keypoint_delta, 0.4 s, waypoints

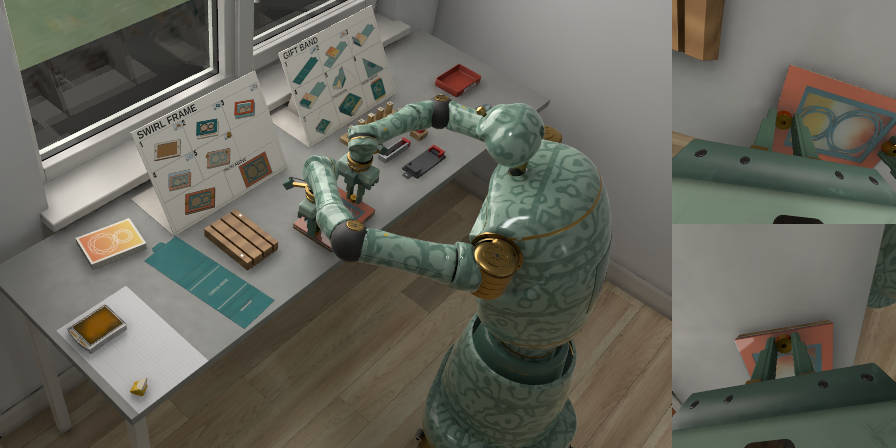R 191 1512 1595, 0 100 0, 82 0 -57, 20. L 81 1511 1458, 0 100 0, 56 0 83, 22. Base. Camera 1542, 7 71 70, 100 -9 0

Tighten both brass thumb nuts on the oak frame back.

R500500499529500509472500491 L500499500509500471493500531 B500500500
